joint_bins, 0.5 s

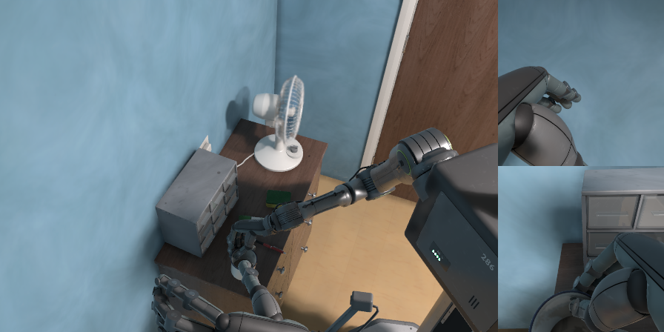R joints -12 27 112 0 -55 87, 515 -474 134, 51 28 -81, 48 -88 0, 0, tips 18 49 146, 25 62 149, 6 65 148, -15 59 143, -33 63 130. L joints 77 18 101 43 -72 73, 704 -9 950, 22 -95 -22, -89 -10 -44, 114, tips 18 13 147, 25 -124 148, 5 -124 149, -15 -125 145, -33 -123 122. Torso joints 926. Camera 761 307 1571, -23 -60 -77, -93 38 -1

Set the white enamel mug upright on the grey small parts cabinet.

138 174 163 135 57 195 0 128 128 128 128 128 128 128 128 129 128 127 128 128 128 128 128 128 128 128 128 128 255 128 128 128 128 128 128 128 128 128 128 128 128 128 128 128 128
